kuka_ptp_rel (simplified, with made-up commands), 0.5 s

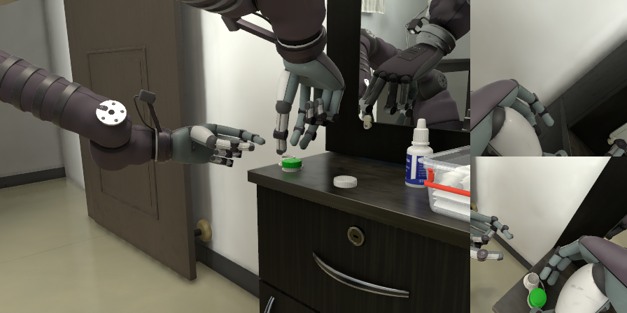R joints 62 39 76 89 -62 50 26, 679 -393 667, 1 21 -98, 100 -5 0, 40, tips 15 14 140, 24 70 140, 6 70 140, -9 32 70, -22 32 62. L joints -13 64 30 78 -5 -28 46, 743 -285 645, 19 -98 -11, -98 -19 0, 22, tips 15 -15 140, 15 -69 141, 6 -35 80, -9 -32 70, -22 -32 63. Torso joints 110. Camera 92 -680 789, 81 54 -21, 55 -84 -4

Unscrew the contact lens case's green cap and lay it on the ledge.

R: PTP_REL {A1 0.10, A2 0.11, A3 0.20, A4 0.04, A5 -0.18, A6 0.10, A7 0.08}
L: PTP_REL {A1 1.66, A2 2.89, A3 3.19, A4 -4.33, A5 -6.87, A6 4.64, A7 2.13}
L: GRIP(22.3)
